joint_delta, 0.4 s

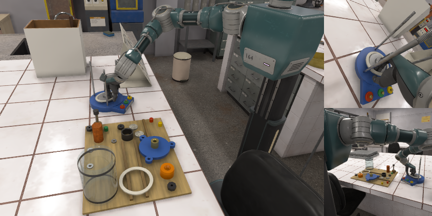R joints 72 66 -101 94 43 -78 119, 500 -442 55, 0 -1 -100, 25 -97 1, 16, tips 15 30 124, 23 62 126, 7 61 124, -10 43 56, -22 41 51. Torso joints 811. Base. Camera 785 510 644, -43 -72 -55, -87 49 4

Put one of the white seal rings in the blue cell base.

R519518515523514480474503t500500500i500502500m500505502r500498502l500499502 B500500500
